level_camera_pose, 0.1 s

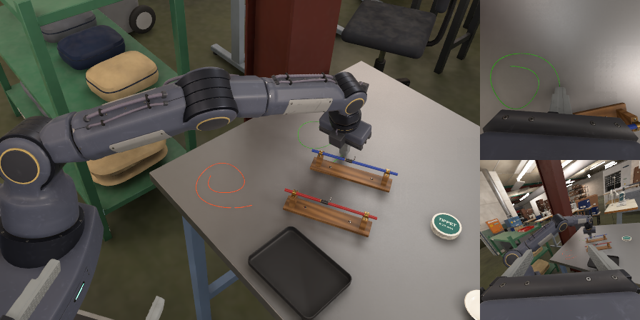R -145 437 233, 25 9 97, 95 20 -26, 110. L 263 761 791, 20 95 24, 78 0 -63, 0. Camera 1595, 0 71 70, 100 0 0
R464609308525509597595520474110 L566690448520595524578500437000

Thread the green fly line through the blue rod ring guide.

L565691448521595523572501430000
